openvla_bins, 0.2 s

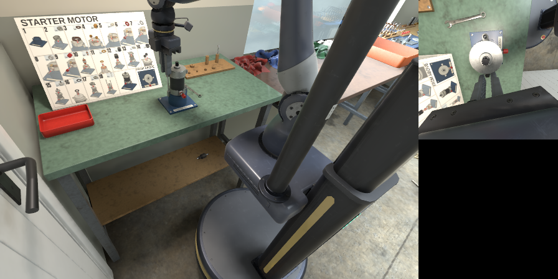R -153 -246 746, -8 72 69, 72 52 -46, 14. Base. Camera 1353, 9 -72 -69

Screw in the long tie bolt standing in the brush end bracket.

128 128 127 130 110 111 32 128 128 128
